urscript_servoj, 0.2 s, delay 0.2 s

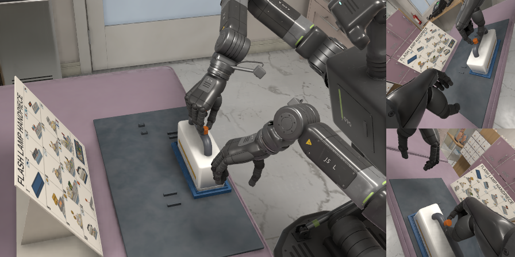R joints 148 45 -115 119 87 -53 48, 525 -109 168, 3 0 -100, 87 50 2, 7, tips 15 30 124, 16 60 127, 7 45 62, -10 43 56, -22 42 51. L joints 120 48 -79 115 86 -71 31, 522 105 181, 1 0 -100, -77 64 0, 48, tips 15 -15 124, 21 -79 126, 4 -79 125, -12 -79 122, -27 -82 110. Torso joints 94. Camera 922 867 950, -28 -75 -60, -94 33 3
servoj([2.5776, 0.7831, -2.0039, 2.0785, 1.5217, -0.9227, 0.8339]) # right
rq_move(236) # right
set_thumb([0.015, 0.030, 0.124]) # right
set_index([0.016, 0.060, 0.127]) # right
set_middle([0.007, 0.045, 0.062]) # right
set_ring([-0.010, 0.043, 0.056]) # right
set_little([-0.022, 0.042, 0.051]) # right
servoj([2.0956, 0.8294, -1.3873, 2.0094, 1.5077, -1.2477, 0.5389]) # left
rq_move(126) # left
set_thumb([0.015, -0.015, 0.124]) # left
set_index([0.021, -0.079, 0.126]) # left
set_middle([0.004, -0.079, 0.125]) # left
set_ring([-0.012, -0.079, 0.122]) # left
set_little([-0.027, -0.082, 0.110]) # left
set_torso([0.094])

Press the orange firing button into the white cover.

servoj([2.5901, 0.8309, -1.9953, 2.0761, 1.5643, -0.9387, 0.7605]) # right
rq_move(210) # right
set_thumb([0.015, 0.022, 0.124]) # right
set_index([0.015, 0.071, 0.126]) # right
set_middle([0.007, 0.044, 0.066]) # right
set_ring([-0.010, 0.041, 0.059]) # right
set_little([-0.022, 0.041, 0.054]) # right
servoj([2.0952, 0.8286, -1.3878, 2.0090, 1.5072, -1.2476, 0.5394]) # left
rq_move(94) # left
set_thumb([0.015, -0.009, 0.124]) # left
set_index([0.021, -0.085, 0.126]) # left
set_middle([0.004, -0.085, 0.125]) # left
set_ring([-0.012, -0.084, 0.122]) # left
set_little([-0.027, -0.086, 0.109]) # left
